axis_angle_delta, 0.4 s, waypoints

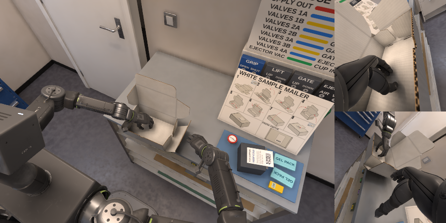R 476 -276 939, 19 7 -98, 45 88 15, 81, tips 13 -10 103, 18 89 104, 4 89 106, -11 90 102, -23 87 86. L 504 26 834, 2 -1 -100, -63 77 -2, 27, tips 13 -23 103, 17 -63 105, 3 -62 105, -11 -64 102, -23 -66 92. Base. Camera 104 -388 1838, 46 30 -84, 49 -87 -5

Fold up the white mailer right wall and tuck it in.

right position: 1.3 3.0 -0.7; rotation: -0.13 -0.30 0.94 10.3; thumb: 0.0 0.1 0.0; index: 0.0 0.0 0.0; middle: 0.0 0.0 0.0; ring: 0.0 0.0 0.0; little: 0.0 0.1 0.0
left position: -0.3 0.2 -0.9; rotation: 0.67 0.73 -0.10 0.8; gripper: 3.4; thumb: 0.0 0.7 0.1; index: 0.1 0.0 0.1; middle: 0.0 0.0 0.0; little: 0.0 0.0 0.0
base: 0.0 0.0 0.0
